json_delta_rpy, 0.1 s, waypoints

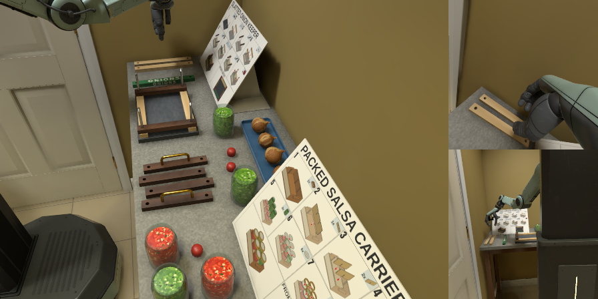R 584 511 163, -1 0 -100, -10 100 0, 35, tips 20 29 149, 31 84 150, 9 83 150, -13 49 80. Base. Camera 651 -786 711, 12 72 -68, 99 -14 2

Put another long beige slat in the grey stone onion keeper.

{"arm": {"position": {"x": -0.1, "y": -0.4, "z": -6.5}, "rotation": {"roll": 0.0, "pitch": 0.4, "yaw": -0.5}, "thumb": {"thumb_x": -0.6, "thumb_y": 0.2, "thumb_z": -0.6}, "middle": {"middle_x": 0.0, "middle_y": 0.1, "middle_z": 0.0}, "ring": {"ring_x": 0.0, "ring_y": 0.2, "ring_z": -0.6}}, "base": {"forward": -0.4, "left": 0.0, "turn_left": 0.0}}
